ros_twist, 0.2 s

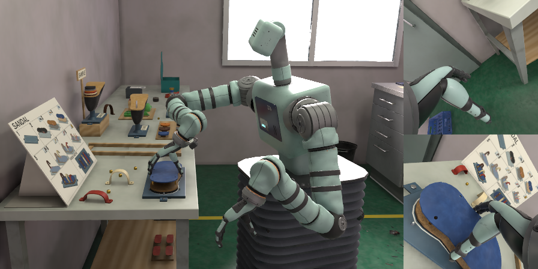R 491 -28 44, -1 -3 -100, 97 -24 0, 81, tips 13 -14 102, 18 94 101, 3 93 104. L 367 360 -12, -13 0 -99, -99 0 13, 81, tips 13 10 103, 18 -89 104, 3 -90 105. Base. Camera 722 1275 548, -26 -93 -27, -96 26 1

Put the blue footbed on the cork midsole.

right_twist: {linear: {x: 0.000, y: 0.000, z: 0.000}, angular: {x: 0.00, y: 0.00, z: 0.00}}
right_gripper: {position: 0.081}
right_thumb: {thumb_x: 0.000, thumb_y: 0.000, thumb_z: 0.000}
right_index: {index_x: 0.000, index_y: 0.000, index_z: 0.000}
right_middle: {middle_x: 0.000, middle_y: 0.000, middle_z: 0.000}
left_twist: {linear: {x: 0.000, y: 0.000, z: 0.000}, angular: {x: 0.00, y: 0.00, z: 0.00}}
left_gripper: {position: 0.081}
left_thumb: {thumb_x: 0.000, thumb_y: 0.000, thumb_z: 0.000}
left_index: {index_x: 0.000, index_y: 0.000, index_z: 0.000}
left_middle: {middle_x: 0.000, middle_y: 0.000, middle_z: 0.000}
cmd_vel: {linear: {x: 0.000, y: 0.000}, angular: {z: 0.00}}
